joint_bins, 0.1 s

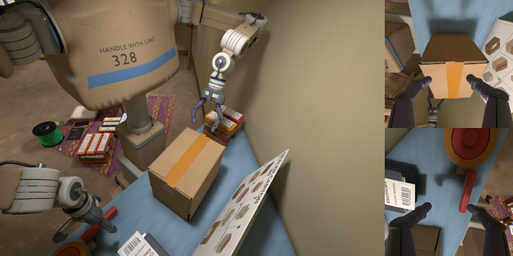R joints 73 63 -118 112 -45 -21 -58, 267 -357 112, 6 10 -99, -99 -15 -7, 71, tips 0 -43 146, 0 45 147. L joints 81 35 -92 124 -61 -13 1, 317 89 273, 9 -45 -89, 99 14 3, 69, tips 0 43 146, 0 -43 146. Torso joints 721. Base. Camera 574 -347 741, -41 58 -70, 77 63 7

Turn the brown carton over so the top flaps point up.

129 132 133 129 138 134 120 143 128 128 128 128 128 128 121 136 125 127 134 120 113 141 128 128 128 128 128 128 128 128 128 128
